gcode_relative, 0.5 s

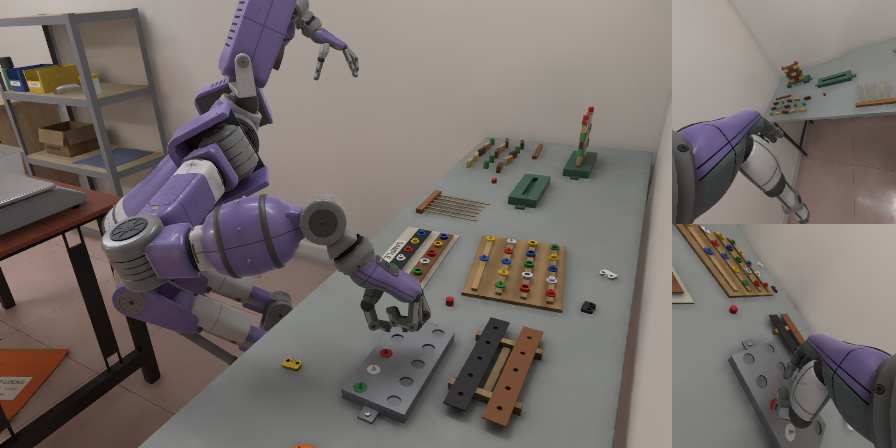R 349 -567 45, -4 -15 -99, 97 -25 0, 6, tips 17 32 106, 18 62 108, 7 44 74, -10 40 66. L 391 349 309, 0 0 -100, -100 0 0, 96, tips 15 12 123, 21 -106 124, 4 -106 125, -13 -107 122. Camera 202 -1178 541, 9 90 -43, 99 -13 -6

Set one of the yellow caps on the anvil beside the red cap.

T1 G91 G1 X90.7 Y58.1 Z5.1 A3.1 B-0.9 C0.0 S6.5
